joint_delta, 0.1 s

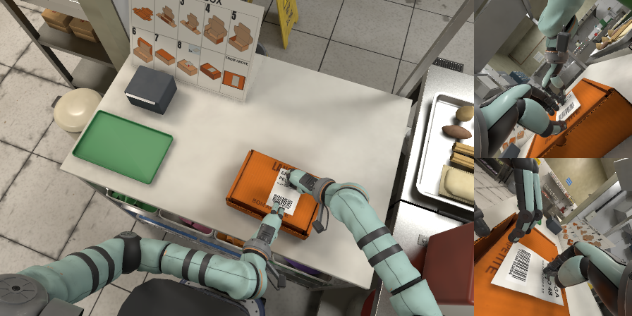R joints 46 48 -57 90 104 -40 -28, 495 -106 86, 11 25 -96, 39 88 27, 0, tips 12 38 103, 18 43 106, 3 41 105. L joints 32 1 -70 98 105 107 -139, 394 -98 105, 55 -1 -84, -84 2 -55, 21, tips 13 -22 105, 17 -55 105, 4 -56 105. Torso joints 355. Base. Camera 182 -88 978, 35 15 -93, 36 -93 -2

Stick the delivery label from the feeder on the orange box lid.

R496491498488503500489501t502504499i498493497m500499499 L491497501527479525467501t500500500i500499500m500500500 B500500500
